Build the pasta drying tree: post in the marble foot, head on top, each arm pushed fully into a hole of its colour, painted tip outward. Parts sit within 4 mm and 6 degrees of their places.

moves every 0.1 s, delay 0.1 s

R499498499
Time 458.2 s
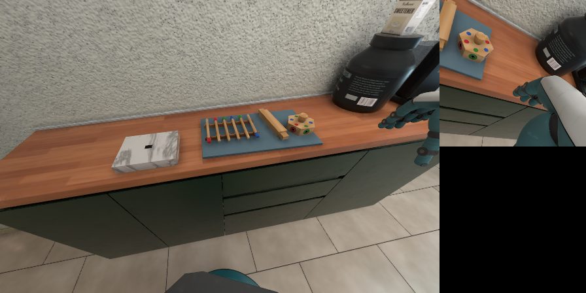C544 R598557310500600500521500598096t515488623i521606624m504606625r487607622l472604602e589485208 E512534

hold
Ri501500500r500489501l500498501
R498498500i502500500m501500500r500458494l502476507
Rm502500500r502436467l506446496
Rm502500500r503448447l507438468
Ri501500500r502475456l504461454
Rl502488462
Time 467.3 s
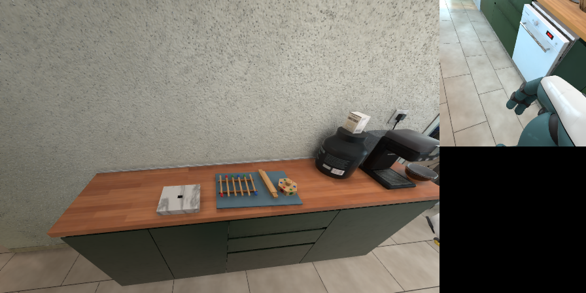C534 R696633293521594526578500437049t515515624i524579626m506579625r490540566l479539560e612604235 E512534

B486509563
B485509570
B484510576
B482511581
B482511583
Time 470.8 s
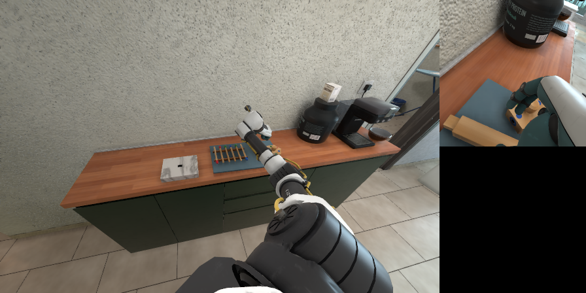C540 R558631427490594532596500529049t515515624i524579626m506579625r490540566l479539560e557602326 E457540

hold
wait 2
R500502500
R500506501
R500514503
R500521505
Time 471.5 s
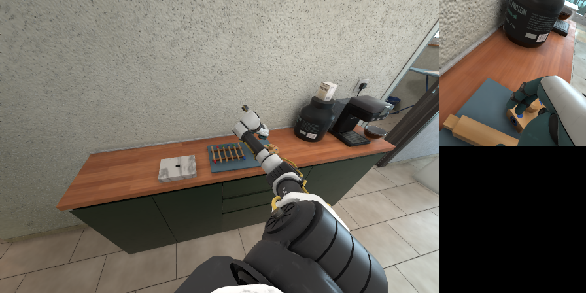C540 R556633428490594532595500530049t515515624i524579626m506579625r490540566l479539560e555602327 E456540

R500526504500501500500
R499525502
R499518500
R500511498
R500504498
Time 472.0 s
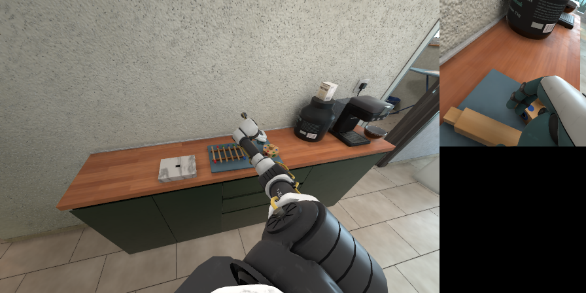C540 R556645430490594532596500529049t515515624i524579626m506579625r490540566l479539560e548605326 E456540

hold
hold
hold
R500502498
R500508498501499500500
R500516498
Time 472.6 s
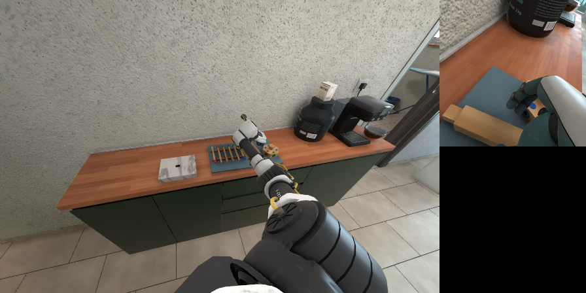C540 R556647431490594532596500529049t515515624i524579626m506579625r490540566l479539560e548605326 E456540

R500519498
R499517498
R499512498t500506500i500495500m500495500
R500505499
R500501498i500495500m500495500
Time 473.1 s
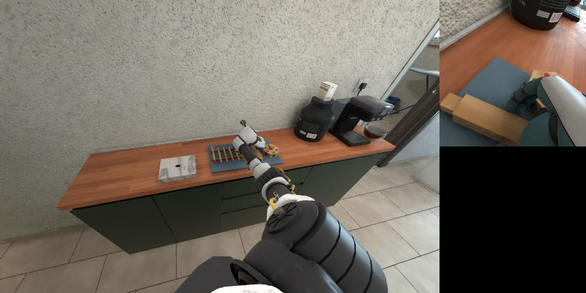C540 R556655430490594533595500530048t515515624i524578626m506578625r490540566l479539560e545608325 E456540

Rt500504500i500494500m500495500
Rt500504500i500494500m500495500
Rt500504500i500494500m500495500
Rt500499500i500499500m500495500
Rt500506499i500496499m500498499
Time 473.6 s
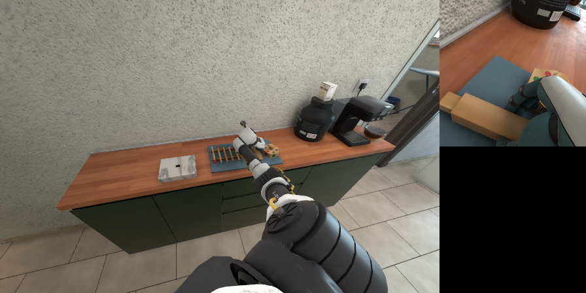C540 R556656430490594533595500530034t515522625i524570626m506570625r490540566l479539560e545608325 E456540

Rt501518495i499491497m500493497r500500497l500500498
Rt503530491i498486496m500489495l501500497
Rt503532490i498485496m499487495r500500497
Rt503531490i498484496m499486495r500500497l501501497
Rr500500497
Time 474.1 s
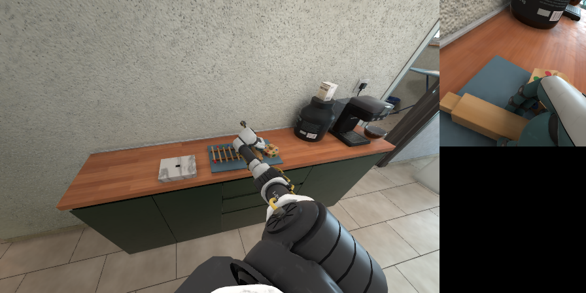C540 R556656430490594533595500530030t515524624i524569625m506569625r490540563l479539557e545608325 E456540

R500498498l500500498
Ri498484495r500500497l500500498
hold
Rr500501497l500501498
R500495499
R500490498
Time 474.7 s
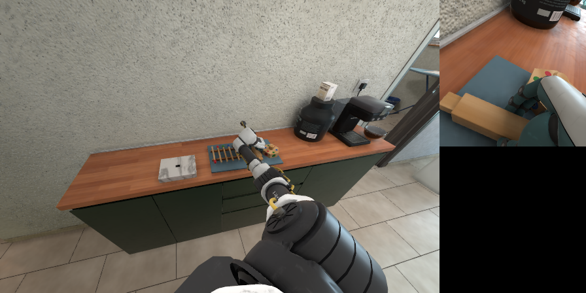C540 R556656430490594533595500530030t515524624i523569625m506569625r490540558l478540553e545608325 E456540

R497480499500499499500r500501498l500501498
R494470499500496498500
R486465498501490495500
R476468496501483490500r499502499
R467474495501478487500
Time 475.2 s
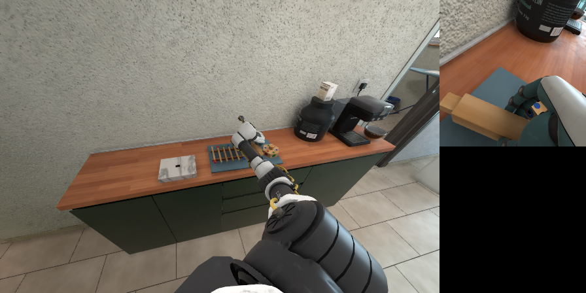C540 R552645430491594532592495539030t515524624i523569625m506569625r490542556l478541551e548607325 E456540

R464479493501476485500
R463482491502476485500
R463484490502476485500
R464486489503476485500
R464487488503476484500
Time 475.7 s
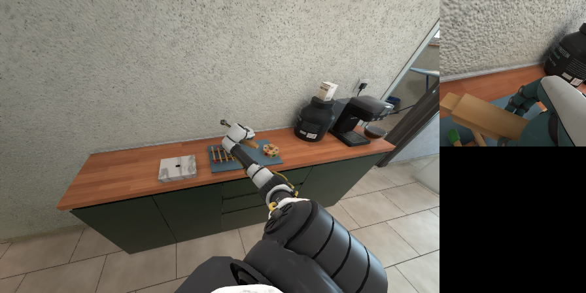C540 R534636427503594533564473571030t515524624i523568625m506569625r490543556l478541551e549612320 E456540

R465488487503477484500
R464488487502477484500
R464490486502477485500
R463490486503477485500
R464492486504477484500
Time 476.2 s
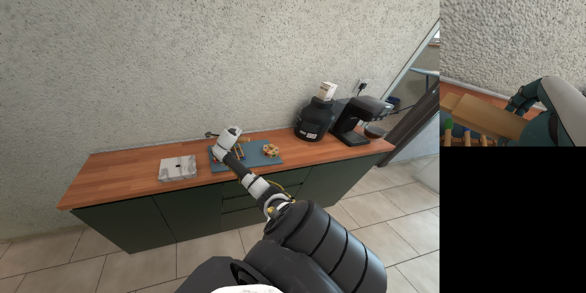C540 R517631421514590541521457588030t515524624i523568625m506569625r490543556l478541551e547618314 E456540

R464492486504477484500
R464492485504477484500
R463492485504477484500
R463492484504477484500
R462492484505477484500
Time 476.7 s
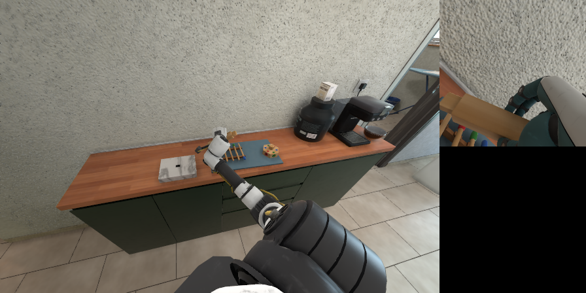C540 R498628415520582554472452583030t515524624i523568625m506569625r490543556l478541551e541624308 E456540

R463492483506477485500
R463492482507477485500
R464492482507478485500
R463492482508478484500
R465493483508478484500
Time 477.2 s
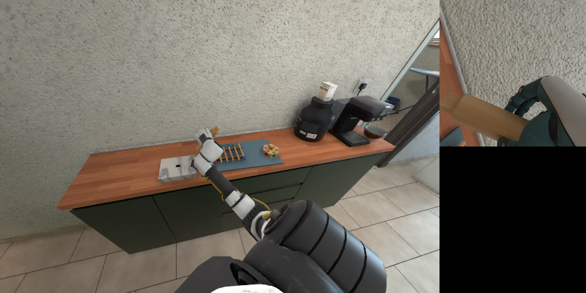C540 R477624407515568572427459555030t515524624i523568625m506569625r490543556l478541551e532629301 E456540

R466493483509479485500
R467494483509480485500
R467495482510481485500
R468498482510480485500
R468500482510480485500
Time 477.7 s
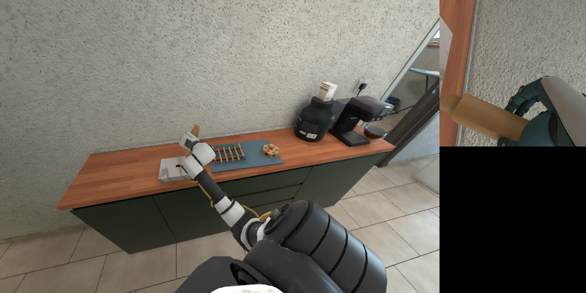C540 R462621400506554584406474523030t515524624i523568625m506569625r490543556l478541551e524631297 E456540

R468501483510481486500
R468503483510481487500
R471505484510483489500
R474508485510485491500
R482511489508489494500
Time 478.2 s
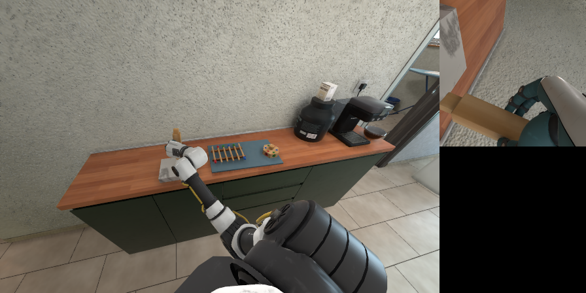C540 R446623392488539591401495489030t515524624i523568625m506569625r490543556l478541551e516632292 E456540

R491512493504494497500
R497508497
R499503498501499500500
hold
R500498498500500500500
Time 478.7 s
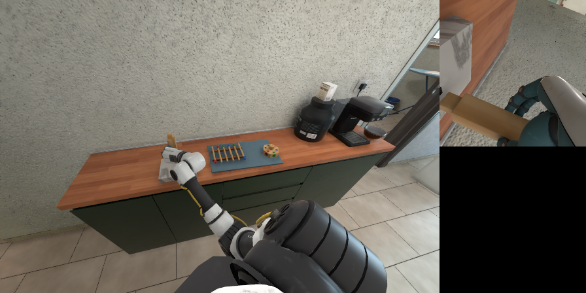C540 R441628390482534592402500481030t515524624i523568625m506569625r490543556l478541551e515633289 E456540

hold
hold
hold
R500500498
R500503498500501499500
R499505497
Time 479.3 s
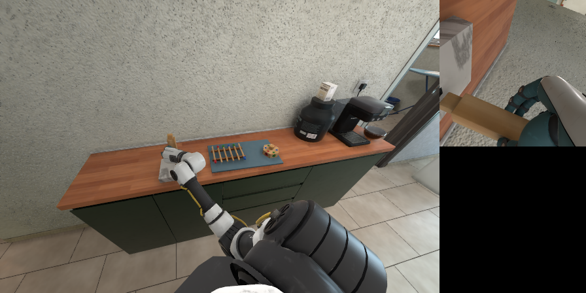C540 R441628390482535592402500481030t515524624i523568625m506569625r490543556l478541551e515633289 E456540

R499504498500501500500
R500504498500501500500
R500504498
R500504498
R500504499
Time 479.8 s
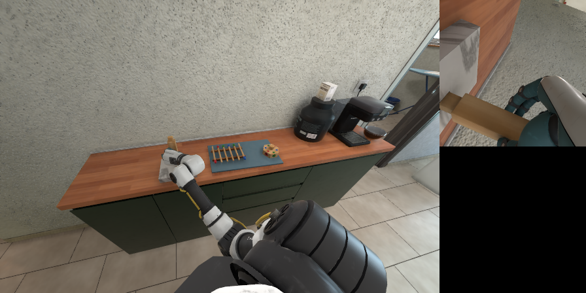C540 R441631390484535592401501483030t515524624i523568625m506569625r490543556l478541551e514633287 E456540

R500505499
R500506499
R500506498
R500507499
R500507499
